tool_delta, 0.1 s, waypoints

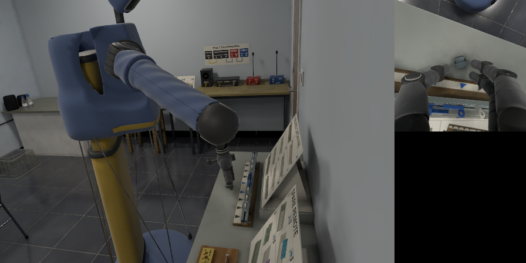R 85 764 1226, 14 98 10, 1 -11 99, 43, tips 0 -34 176, 15 32 178, -15 32 178. Base. Camera 798, -4 37 93, 99 10 0

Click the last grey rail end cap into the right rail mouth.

R502499511500500500499t500500500i500499501m500500500 B500500500
